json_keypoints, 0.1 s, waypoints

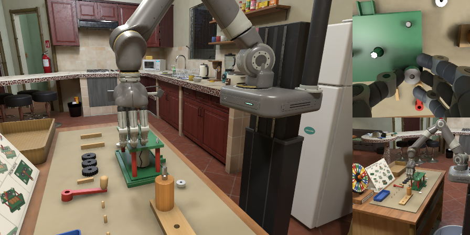R 564 6 166, 0 0 -100, 20 98 0, 23, tips 0 -23 175, 30 17 177, 0 24 179, -30 14 177. Base. Camera 754 646 412, -46 -85 -26, -88 47 0
{"arm": {"points": [563.7, 6.0, 285.8, 559.3, -15.3, 165.8, 568.0, 27.1, 165.7], "thumb": [0.0, -22.9, 175.3], "index": [30.3, 16.6, 176.9], "middle": [0.0, 23.7, 179.0], "ring": [-30.3, 14.5, 176.9]}, "base": [0.0, 0.0, 0.000]}

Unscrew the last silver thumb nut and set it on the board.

{"arm": {"points": [564.2, 6.2, 287.0, 569.5, -7.3, 167.0, 558.8, 19.6, 167.0], "thumb": [0.0, -15.8, 173.0], "index": [30.3, 16.8, 177.0], "middle": [0.0, 15.4, 176.5], "ring": [-30.3, 14.7, 177.3]}}
